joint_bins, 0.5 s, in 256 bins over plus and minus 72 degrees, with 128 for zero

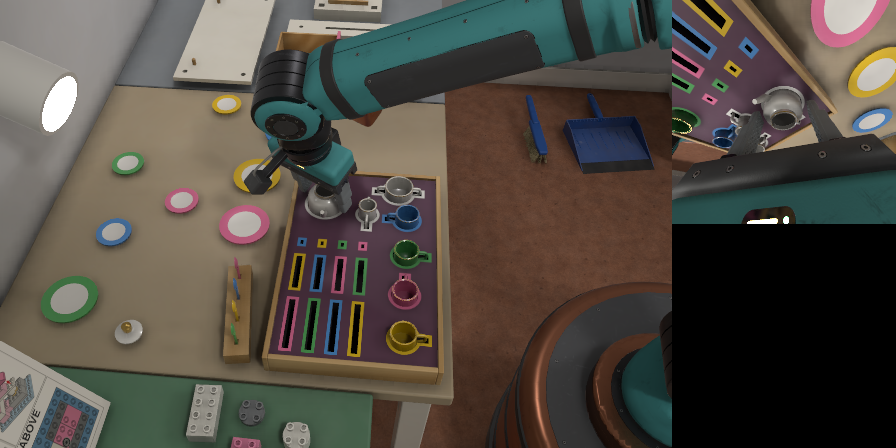R joints 6 7 110 -15 69 119, 657 -115 55, -13 -23 -97, 88 -48 0, 62. Camera 560 504 731, 8 -64 -77, -99 -12 0

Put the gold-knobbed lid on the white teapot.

119 135 113 136 134 134 102
